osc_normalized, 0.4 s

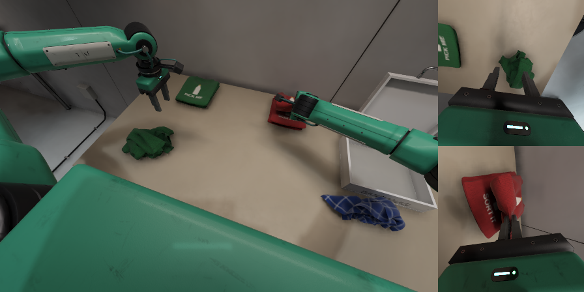R 797 -98 934, 78 1 -63, 63 4 78, 4. L 509 387 1044, 0 0 -100, -100 -1 0, 51. Base. Head 20 55. Camera 124 26 1466, 54 20 -82, 34 -94 0

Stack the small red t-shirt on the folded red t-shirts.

[-0.117, -0.007, -0.211, 0.000, 0.000, 0.000, 0.96, 0.000, 0.000, 0.000, 0.000, 0.000, 0.000, 0.07, 0.000, 0.000, 0.000, 0.000, 0.000]
